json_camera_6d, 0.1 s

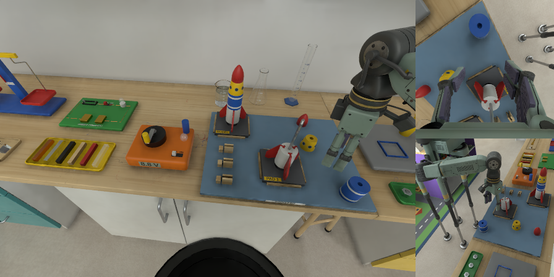R 326 35 487, 8 72 69, -60 59 -55, 72. Base. Camera 539, 0 -67 -74
{"arm": {"position": [0.326, 0.035, 0.487], "rotation": [0.799, 0.364, -0.479, -0.596, 0.589, -0.546], "gripper": 0.072}, "base": [0.000, 0.000, 0.000]}

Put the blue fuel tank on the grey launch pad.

{"arm": {"position": [0.376, 0.064, 0.481], "rotation": [0.805, 0.409, -0.429, -0.592, 0.592, -0.547], "gripper": 0.072}, "base": [0.000, 0.000, 0.000]}
